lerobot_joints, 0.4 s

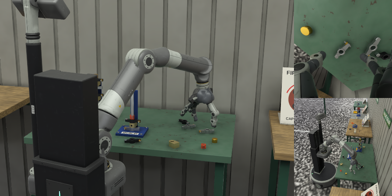R joints 15 39 -9 68 -16 77 -111, 715 -242 70, 12 -5 -99, 41 91 0, 96, tips 0 -60 176, 30 124 157, 0 59 178, -30 124 157. Torso joints 540. Base. Camera -1255 -839 757, 87 41 -27, 42 -91 1
{"j1.pos": 14.5, "j2.pos": 39.2, "j3.pos": -9.4, "j4.pos": 68.1, "j5.pos": -15.8, "j6.pos": 77.3, "j7.pos": -111.2, "grip.pos": 63, "thumb_x.pos": 0.0, "thumb_y.pos": -60.1, "thumb_z.pos": 176.3, "index_x.pos": 30.3, "index_y.pos": 124.2, "index_z.pos": 157.1, "middle_x.pos": 0.0, "middle_y.pos": 58.9, "middle_z.pos": 178.0, "ring_x.pos": -30.3, "ring_y.pos": 124.0, "ring_z.pos": 157.4, "t1.pos": 540.4, "forward.pos": 0.0, "left.pos": 0.0, "turn_left.pos": 0.0}

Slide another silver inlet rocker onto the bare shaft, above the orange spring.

{"j1.pos": 20.8, "j2.pos": 42.9, "j3.pos": -1.4, "j4.pos": 61.5, "j5.pos": -21.4, "j6.pos": 84.8, "j7.pos": -145.4, "grip.pos": 63, "thumb_x.pos": 0.0, "thumb_y.pos": -60.9, "thumb_z.pos": 176.3, "index_x.pos": 30.3, "index_y.pos": 123.9, "index_z.pos": 157.6, "middle_x.pos": 0.0, "middle_y.pos": 58.6, "middle_z.pos": 178.6, "ring_x.pos": -30.3, "ring_y.pos": 124.7, "ring_z.pos": 157.6, "t1.pos": 540.4, "forward.pos": 0.0, "left.pos": 0.0, "turn_left.pos": 0.0}
